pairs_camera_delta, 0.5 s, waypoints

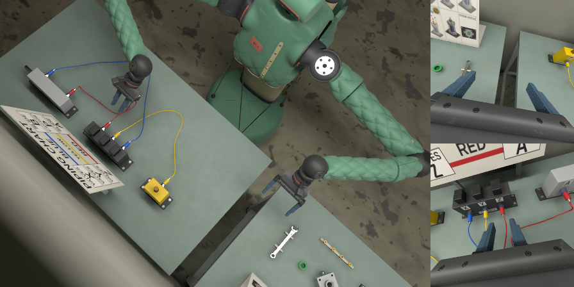R -398 -154 1565, -55 67 50, -73 -68 11, 31. L 234 221 1457, -57 66 48, -71 -69 11, 110. Camera 1634, 11 -28 -95

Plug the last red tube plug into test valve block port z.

R: position x=+54 y=-66 z=-41 rotation rx=-1.2 ry=-0.9 rz=+0.1 | L: position x=-1 y=+1 z=+0
